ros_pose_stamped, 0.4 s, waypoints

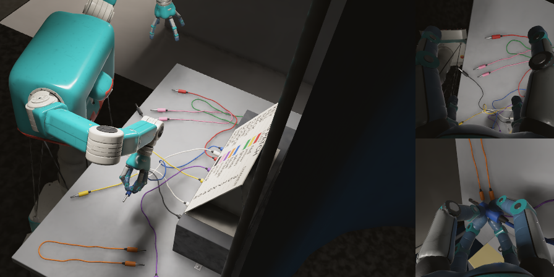R 340 -347 163, -12 -69 -71, 79 37 -49, 10, tips 0 -8 118, 17 0 122, 0 16 122, -4 0 116. L 289 352 297, 16 0 -99, 69 71 12, 126, tips 0 73 123, 73 0 123, 0 -73 123, -72 0 123. Base. Camera 590 -1265 1513, -2 67 -74, 98 18 13
right_pose: {position: {x: 0.3398, y: -0.3470, z: 0.1625}, orientation: {x: 0.429, y: 0.820, z: -0.360, w: 0.116}}
right_gripper: {position: 0.0103}
right_thumb: {thumb_x: 0.0000, thumb_y: -0.0079, thumb_z: 0.1176}
right_index: {index_x: 0.0165, index_y: 0.0000, index_z: 0.1216}
right_middle: {middle_x: 0.0000, middle_y: 0.0159, middle_z: 0.1216}
right_ring: {ring_x: -0.0043, ring_y: 0.0000, ring_z: 0.1157}
left_pose: {position: {x: 0.2887, y: 0.3524, z: 0.2974}, orientation: {x: 0.379, y: 0.922, z: 0.032, w: 0.074}}
left_gripper: {position: 0.1261}
left_thumb: {thumb_x: 0.0000, thumb_y: 0.0728, thumb_z: 0.1234}
left_index: {index_x: 0.0728, index_y: 0.0000, index_z: 0.1231}
left_middle: {middle_x: 0.0000, middle_y: -0.0725, middle_z: 0.1231}
left_ring: {ring_x: -0.0723, ring_y: 0.0000, ring_z: 0.1230}
base: {forward: 0.0000, left: 0.0000, turn_left: 0.000}

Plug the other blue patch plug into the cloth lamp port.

right_pose: {position: {x: 0.3756, y: -0.2881, z: 0.2011}, orientation: {x: 0.258, y: 0.888, z: -0.332, w: 0.185}}
right_gripper: {position: 0.0000}
right_thumb: {thumb_x: 0.0000, thumb_y: -0.0036, thumb_z: 0.1147}
right_index: {index_x: -0.0054, index_y: 0.0000, index_z: 0.1087}
right_middle: {middle_x: 0.0000, middle_y: -0.0050, middle_z: 0.1090}
right_ring: {ring_x: 0.0025, ring_y: 0.0000, ring_z: 0.1111}
left_pose: {position: {x: 0.2888, y: 0.3530, z: 0.2970}, orientation: {x: 0.379, y: 0.922, z: 0.031, w: 0.074}}
left_thumb: {thumb_x: 0.0000, thumb_y: 0.0727, thumb_z: 0.1234}
left_index: {index_x: 0.0728, index_y: 0.0000, index_z: 0.1235}
left_middle: {middle_x: 0.0000, middle_y: -0.0729, middle_z: 0.1233}
left_ring: {ring_x: -0.0727, ring_y: 0.0000, ring_z: 0.1232}
